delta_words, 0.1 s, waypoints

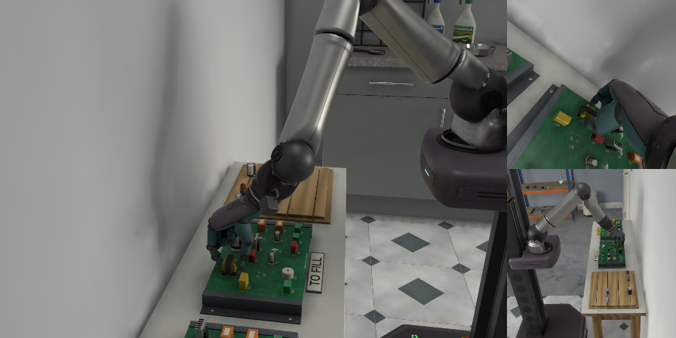R -50 549 838, -1 100 1, -99 -1 16, 13, tips 15 27 124, 15 64 125, 6 46 62, -10 43 56, -22 42 51. Base. Camera 586, 0 39 92, 100 1 0

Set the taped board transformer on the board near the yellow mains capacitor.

R down 1 open 7t500495500i500505500m501499501r500500500l500500500 B500500500
